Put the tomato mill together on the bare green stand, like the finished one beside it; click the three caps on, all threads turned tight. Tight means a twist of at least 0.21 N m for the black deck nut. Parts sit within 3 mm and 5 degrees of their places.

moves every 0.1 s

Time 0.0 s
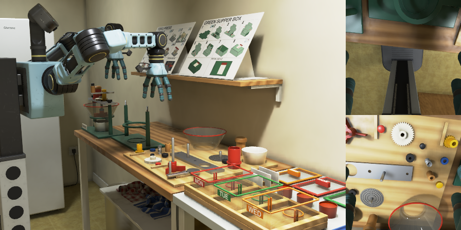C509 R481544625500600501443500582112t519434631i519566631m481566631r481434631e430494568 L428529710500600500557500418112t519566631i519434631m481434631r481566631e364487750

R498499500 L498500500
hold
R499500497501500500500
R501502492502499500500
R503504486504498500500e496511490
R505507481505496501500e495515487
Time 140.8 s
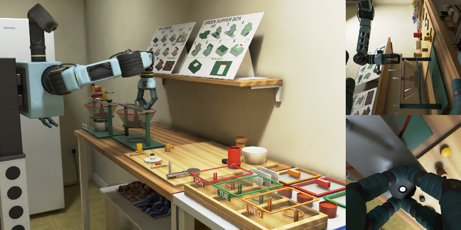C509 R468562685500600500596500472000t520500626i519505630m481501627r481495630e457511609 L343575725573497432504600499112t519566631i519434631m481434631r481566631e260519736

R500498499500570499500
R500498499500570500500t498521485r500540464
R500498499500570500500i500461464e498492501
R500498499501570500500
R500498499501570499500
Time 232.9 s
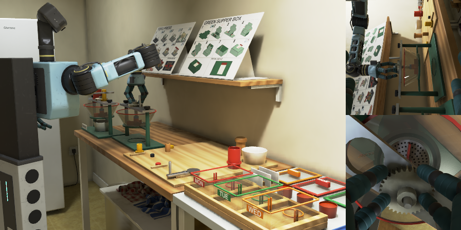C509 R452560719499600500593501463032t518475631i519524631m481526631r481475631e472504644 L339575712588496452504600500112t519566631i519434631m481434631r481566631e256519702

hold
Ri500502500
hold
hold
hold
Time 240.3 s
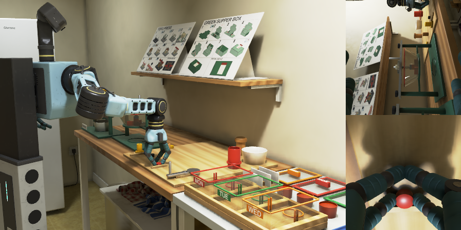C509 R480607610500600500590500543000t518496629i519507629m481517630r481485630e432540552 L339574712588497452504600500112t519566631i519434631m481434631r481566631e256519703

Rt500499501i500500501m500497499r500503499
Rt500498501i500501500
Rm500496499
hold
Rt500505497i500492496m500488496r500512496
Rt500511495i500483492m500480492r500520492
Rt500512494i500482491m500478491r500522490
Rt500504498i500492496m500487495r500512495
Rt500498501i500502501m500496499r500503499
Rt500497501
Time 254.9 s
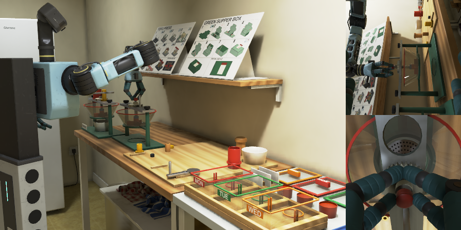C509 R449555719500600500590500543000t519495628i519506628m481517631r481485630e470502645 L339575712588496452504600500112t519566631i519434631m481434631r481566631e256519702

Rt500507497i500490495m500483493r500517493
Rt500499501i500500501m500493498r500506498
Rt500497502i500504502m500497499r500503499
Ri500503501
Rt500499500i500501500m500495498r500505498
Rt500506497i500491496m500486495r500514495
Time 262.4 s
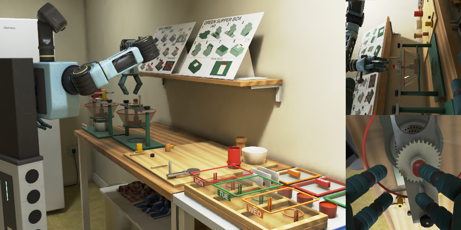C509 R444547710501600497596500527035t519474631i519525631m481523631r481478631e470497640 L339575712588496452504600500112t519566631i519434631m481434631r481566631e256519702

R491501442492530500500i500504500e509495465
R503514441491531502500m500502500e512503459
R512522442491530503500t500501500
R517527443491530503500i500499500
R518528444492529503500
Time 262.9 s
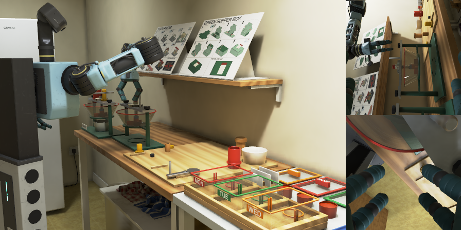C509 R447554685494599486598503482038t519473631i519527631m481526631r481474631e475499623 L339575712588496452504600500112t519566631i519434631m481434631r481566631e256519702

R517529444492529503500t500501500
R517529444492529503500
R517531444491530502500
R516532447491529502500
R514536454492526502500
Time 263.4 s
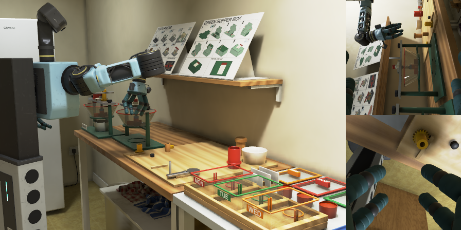C509 R455567662483596480581502442036t519474631i519527631m481526631r481474631e477511600 L339575712588497452504600500112t519566631i519434631m481434631r481566631e256519702

R511538463494521502500
R508542474496514501500
R505543483
R502540490
R500533495
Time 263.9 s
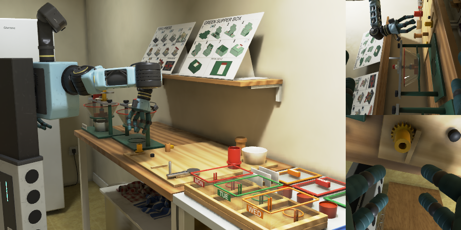C509 R458584653478595479571501429036t519474631i519527631m481526631r481474631e475521589 L339575712588497452504600500112t519566631i519434631m481434631r481566631e256519702

R500520498
R500510499
hold
hold
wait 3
R499499500
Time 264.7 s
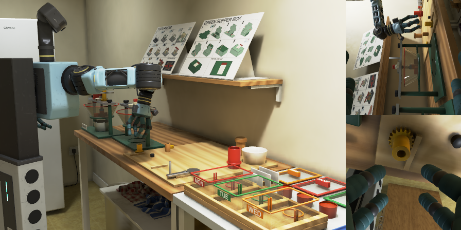C509 R458588653478595479571500430036t519474631i519527631m481526631r481474631e475522589 L339575712588497452504600500112t519566631i519434631m481434631r481566631e256519702

R498499501
hold
R499500500
hold
hold
R500508499499500500500
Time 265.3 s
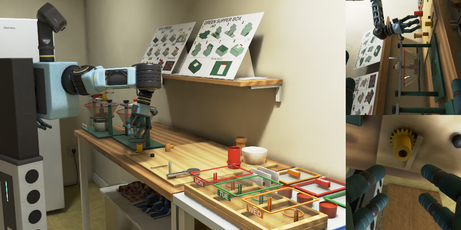C509 R457588653478595479571500430036t519474631i519527631m481526631r481474631e475522590 L339575712588497452504600500112t519566631i519434631m481434631r481566631e256519702

R499516499
R499522500
R499522500
R500520499
R500517499
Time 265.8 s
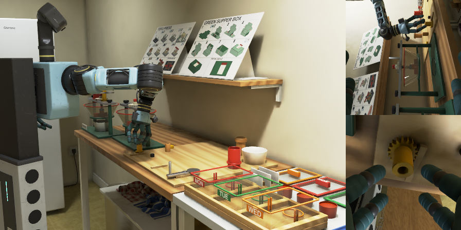C509 R457597653478595477571500430036t519474631i519527631m481526631r481474631e477523592 L339575712588497452504600500112t519566631i519434631m481434631r481566631e256519702

R499511499
hold
hold
Rt500505500i500495500m500495500r500504500
hold
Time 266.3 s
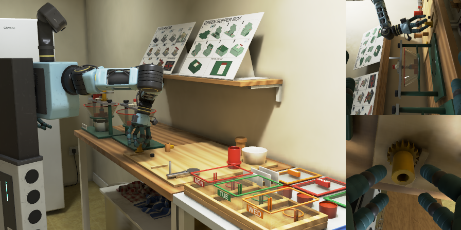C509 R457599653478595478571500430032t519476631i519524631m481524631r481475631e477524593 L339575712588497452504600500112t519566631i519434631m481434631r481566631e256519702

Rt500505500r500504500
Rt500505500i500495500m500496500r500504500
Rt500505500i500495500m500496500r500504500
Rt500505500m500496500r500504500
Rt500505500i500495500m500496500r500504500
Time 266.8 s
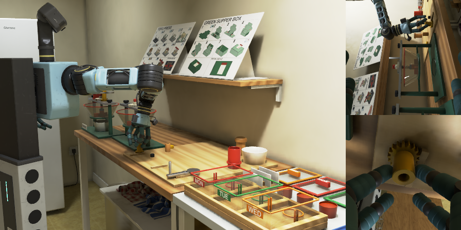C509 R457599653478595478571500430020t518483631i519519631m481518631r481481631e477524593 L339575712588497452504600500112t519566631i519434631m481434631r481566631e256519702

Rt500499500i500501500m500496500r500504500
Rt500499500m500496501r500504501
Rm500496500r500504500
Ri500499500m500495500r500505500
Ri500499500m500494500r500505500
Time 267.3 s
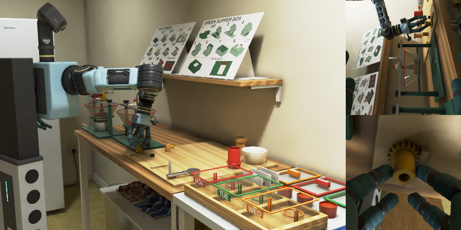C509 R457599653478595478571500430022t518482631i519520631m481512631r481487631e477524593 L339575712588497452504600500112t519566631i519434631m481434631r481566631e256519702

Rr500505500
Rm500495500r500505500
Rm500495500r500505500
Rr500505500
Rt500507498i500491498m500493497r500507497
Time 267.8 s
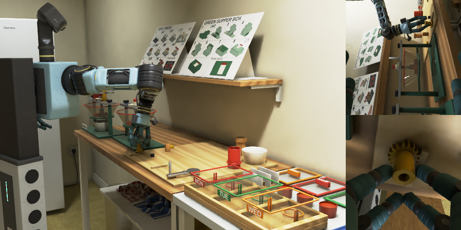C509 R457599653478595478571500430021t518482631i519520631m481507632r481493632e477524593 L339575712588497452504600500112t519566631i519434631m481434631r481566631e256519702

Rt500513496i500482494m500484492r500515492
Rt500516493i500476489m500478486r500521487
Rm500479487
Rt500515494i500476489m500479487r500520488
hold
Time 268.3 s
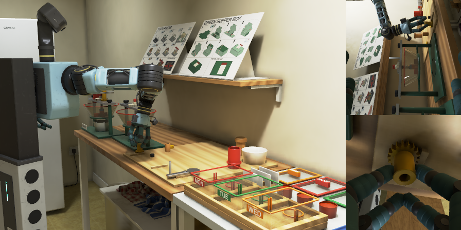C509 R457599653478595478571500430016t518485630i519518631m481505631r481495630e477524593 L339575712588497452504600500112t519566631i519434631m481434631r481566631e256519702

Rm500479488
hold
R500498499
R500490499
R500478500
R498465504500503500500
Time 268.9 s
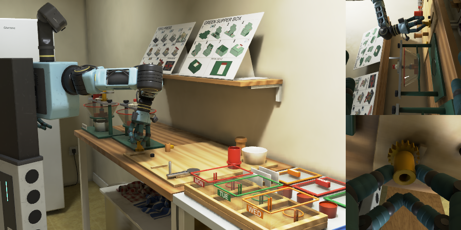C509 R457595653478595478571500429016t518485631i519518631m481505631r481495630e476524592 L339575712588497452504600500112t519566631i519434631m481434631r481566631e256519702

R495455509500506500500
R491449519500512500500
R487446527500516500500
R484445534500520501500
R483445536500522501500
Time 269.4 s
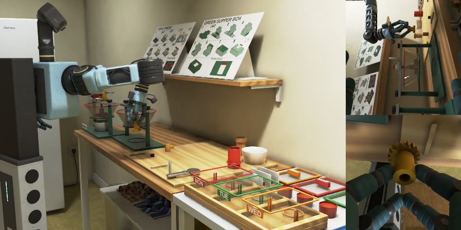C509 R453573663474595483555500416016t518485631i519518631m481505631r481495630e477518595 L339575712588496452504600500112t519566631i519434631m481434631r481566631e256519702

R484445537500523501500e502471528
R486446538500523500500e500469529
R491448541500523500500
R496450545500523501500
R503454549500523501500
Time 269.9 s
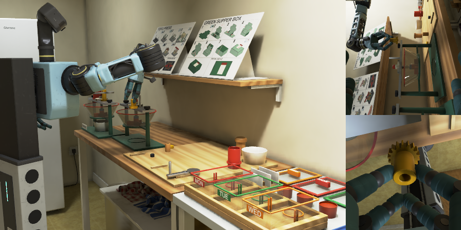C509 R448550681470595492524500403016t518485631i519518631m481505631r481495630e477506608 L339575712588496452504600500112t519566631i519434631m481434631r481566631e256519702

R508458551501523500500
R512462551501522500500
R514467549501521500500
R512481538501516500500
R508495525501511500500
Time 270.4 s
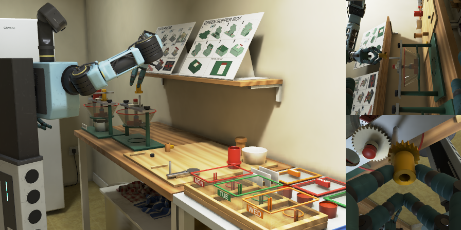C509 R453537701469595501495500400016t518485631i519518631m481505631r481495630e474498624 L339575712588496452504600500112t519566631i519434631m481434631r481566631e256519702

R504502512
hold
hold
hold
hold
R500501499500499499500
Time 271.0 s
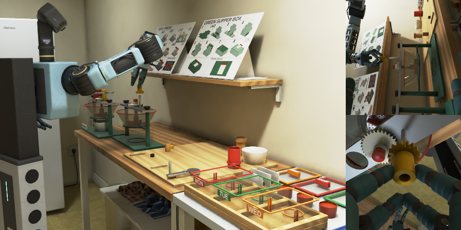C509 R454537704469595503492500400016t518485631i519518631m481505631r481495630e474498626 L339575712588496452504600500112t519566631i519434631m481434631r481566631e256519702

R499502498499498499500
R499503498499496499500
R499504498499495500500
R499504499499495500500
R499503499499496500500
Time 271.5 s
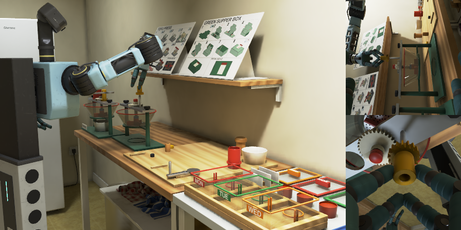C509 R453539703470595499498499400016t518485631i519518631m481505631r481495630e474498628 L339575712588496452504600500112t519566631i519434631m481434631r481566631e256519702

hold
hold
R500501498
R500503498
R500505498e499498499
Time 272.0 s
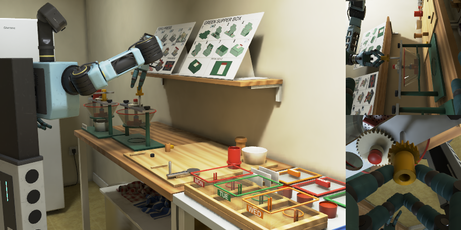C509 R453540703470595499499498400016t518485631i519518631m481505631r481495630e474498628 L339575712588496452504600500112t519566631i519434631m481434631r481566631e256519702

R500505499
hold
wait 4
R499499498
R500499497
hold
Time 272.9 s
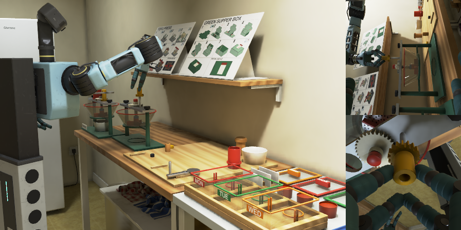C509 R453541703470595499499498400016t518485631i519518631m481505631r481495630e474498628 L339575712588496452504600500112t519566631i519434631m481434631r481566631e256519702

R500500498
hold
hold
R500507498
R500514498
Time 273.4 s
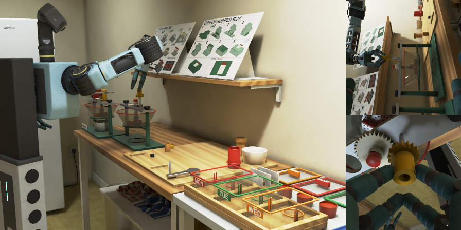C509 R453542703470595499499498400016t518485631i519518631m481505631r481495630e474498628 L339575712588496452504600500112t519566631i519434631m481434631r481566631e256519702

R500522498
R500525499
R500525498
R500523498
R499517498
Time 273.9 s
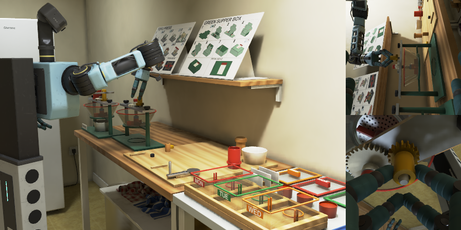C509 R453553703470595499499498400016t518485631i519517631m481505631r481495630e476502627 L339575712588496452504600500112t519566631i519434631m481434631r481566631e256519702

R499512498t500511496i500481492m500484491r500516491
R500507498t500504499i500493498m500494498r500505498
Rt500499500i500501500m500501500r500499500
Rt500497500i500503500m500503500r500497500
Rt500495500i500505500m500505500r500495500
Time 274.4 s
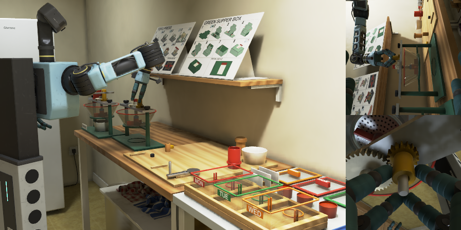C509 R453555703470595499499498400021t518482631i519520631m481507631r481492631e476503627 L339575712588496452504600500112t519566631i519434631m481434631r481566631e256519702

R500500499t500489500i500512500m500518500r500484500
Rt500490500i500508500r500484500
Rt500497500i500502500
hold
hold
hold
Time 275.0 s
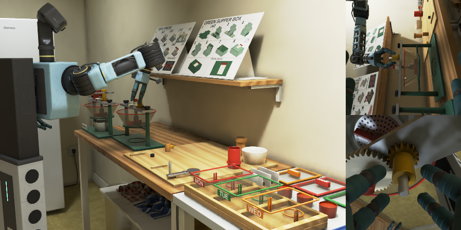C509 R453555703470595499499498400034t518475631i519526631m481525631r481475631e476503627 L339575712588496452504600500112t519566631i519434631m481434631r481566631e256519702

hold
R500489499
R500479498
R504472493500499499500
R510474486500498499500
R521488473500496498500
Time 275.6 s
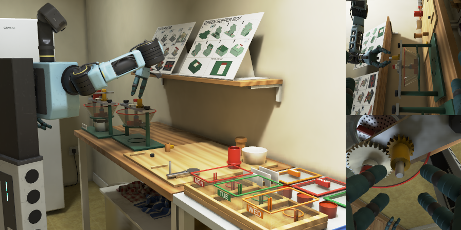C509 R455547701470596499500499400034t518475631i519525631m481525631r481475631e476501626 L339575712588496452504600500112t519566631i519434631m481434631r481566631e256519702

R531504461500495497500e505506466
R537517452500494496500e506513457
R538521448500494496500e504516454
R534523445500493496500
R530523444500493496500
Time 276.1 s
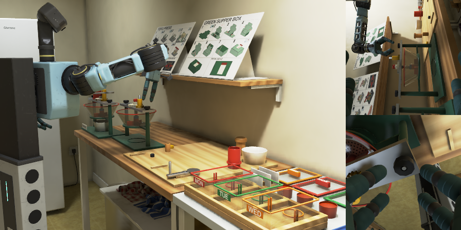C509 R470553682475597497508499400034t518475631i519525631m481525631r481475631e478507608 L339575712588497452504600500112t519566631i519434631m481434631r481566631e256519703

R524523441500493496500
R521523440501494496500
R518524438501493496500
R517524438501493496500
R516523438500493496500
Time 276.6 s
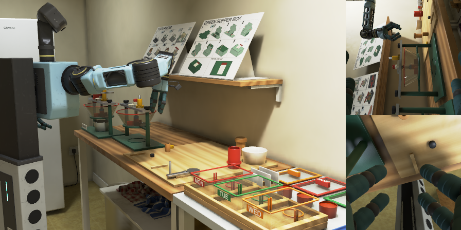C509 R480563657481598497518501402034t518475631i519525631m481525631r481475631e473520585 L339575712588497452504600500112t519566631i519434631m481434631r481566631e256519703

R515523438500494496500
R515523438500494496500e466538458
R515524438500493496500
R516524439500493496500e461531466
R516524438500493496500e459517468
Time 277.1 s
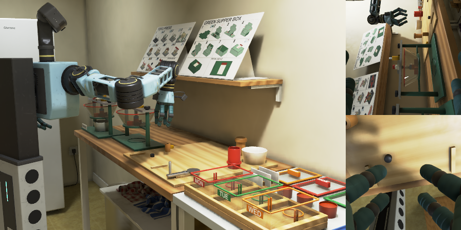C509 R487573631487599498528502404034t518475631i519525631m481525631r481475631e458536567 L339574712588497452504600500112t519566631i519434631m481434631r481566631e256519703

R516523438500494496500e457502468
R516523437500494495500e458494472
R517522437500493495500e461493477
R517522438500493495500e464498482
R517523438500493495500e467502486
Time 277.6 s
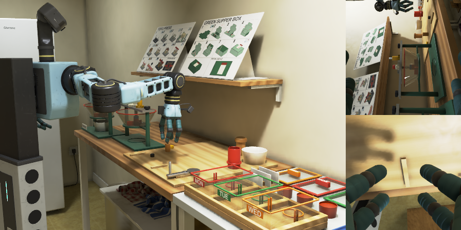C509 R494583604493600499537501407034t518475631i519525631m481525631r481475631e441536555 L339574712588497452504600500112t519566631i519434631m481434631r481566631e256519702

R517523438501494495500e470503489
R516524438501494496500e475504492
R516523440501494496500e479504494
R513520449500494496500e487504497
R511514460
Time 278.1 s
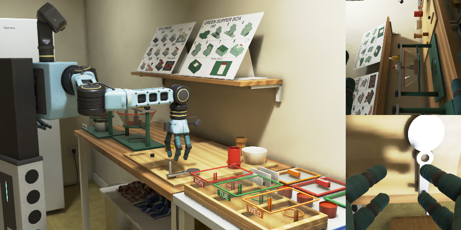C509 R502593578498600501545501411034t518475631i519525631m481525631r481475631e431538552 L339574712588497452504600501112t519566631i519434631m481434631r481566631e256519702

R507508477499497498500
R503504490
hold
hold
hold
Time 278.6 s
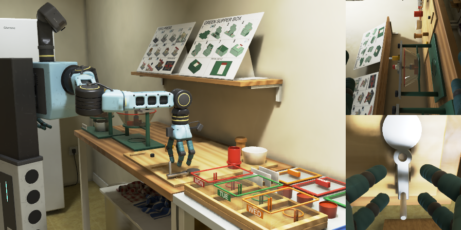C509 R503595573500600500547500412034t518475631i519525631m481525631r481475631e430538551 L339574712588497452504600501112t519566631i519434631m481434631r481566631e256519703

hold
hold
R500500502
hold
hold
R500499501
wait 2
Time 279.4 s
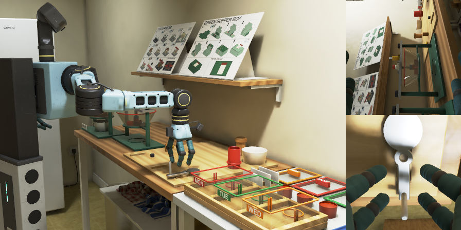C509 R503595573500600500547500412034t518475631i519525631m481525631r481475631e430538551 L339574712588497452504600501112t519566631i519434631m481434631r481566631e256519703

R501508501
R501516501
R501521500
R501521500e501505501
R500519500
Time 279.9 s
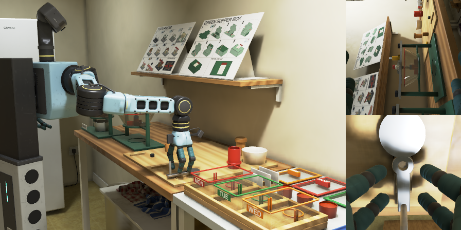C509 R504602573500600500547500412034t518475631i519525631m481525631r481475631e431538552 L339574712588497452504600501112t519566631i519434631m481434631r481566631e256519703

R500516501
R499511500
hold
hold
Rt500506500i500494500m500494500r500505500
